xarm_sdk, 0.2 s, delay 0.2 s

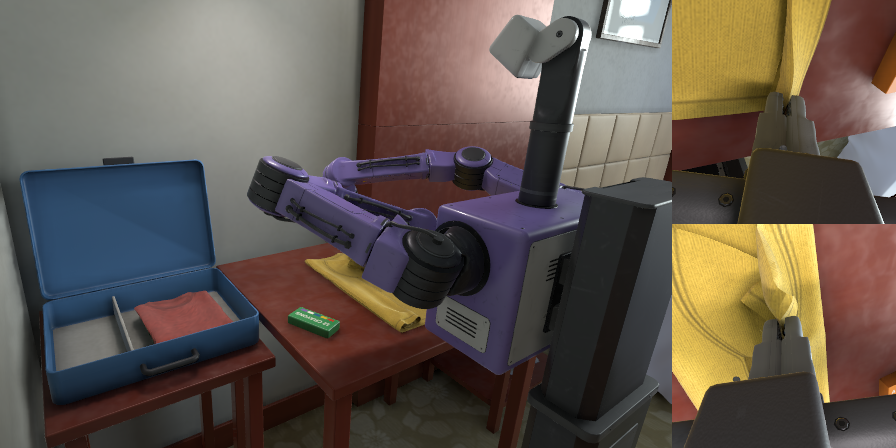R 557 3 151, 0 -31 -95, 0 -95 31, 4. L 261 -36 105, -5 -45 -89, 4 -90 44, 4. Base. Camera -354 710 587, 78 -54 -32, -56 -83 4
right.set_servo_cartesian([557.2, 2.8, 151.2, 161.8, 0.2, 0.1])
right.set_gripper_position(35)
left.set_servo_cartesian([260.8, -36.0, 105.2, 153.6, 3.6, 0.6])
left.set_gripper_position(38)
base.move(0.0, 0.0, 0.0)

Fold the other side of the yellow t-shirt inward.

right.set_servo_cartesian([556.4, 37.0, 115.2, 157.3, 0.0, 0.5])
right.set_gripper_position(3)
left.set_servo_cartesian([260.3, -24.8, 95.7, 146.9, 4.8, 0.2])
left.set_gripper_position(15)
base.move(0.2, 0.0, 0.0)
